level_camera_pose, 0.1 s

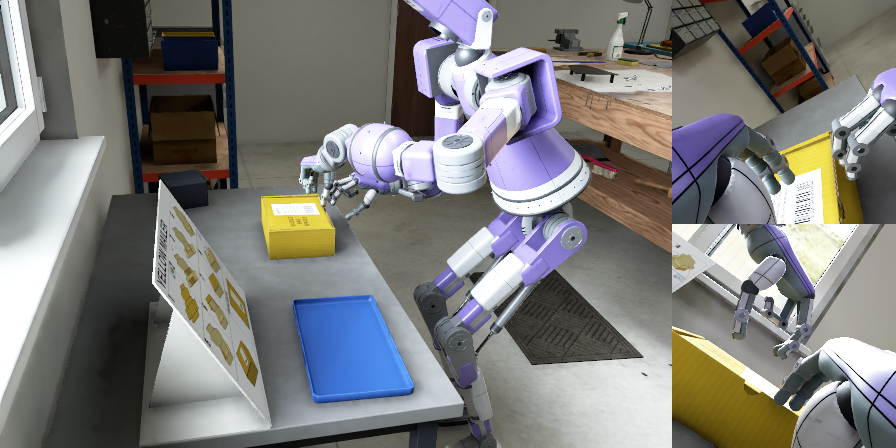R 30 592 1530, -69 71 -17, -69 -71 -16, 50, tips 15 16 124, 24 79 125, 7 83 126, -10 40 65. L -34 531 1458, -11 98 18, 50 21 -84, 45, tips 16 -15 124, 24 -75 125, 6 -74 125, -10 -40 66. Base. Camera 655, 1 39 92, 100 -2 0
R508648632431571483431429484050t500500500i500500500m500500500r500500500 L492633614489598518550521416045t500500500i500500500m500500500r500500500 B500500500

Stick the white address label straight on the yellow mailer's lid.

R506644637433571478433429478052t500498500i500501500m499497500 L495630602489598518550521416051t499501500i500495500m500494500
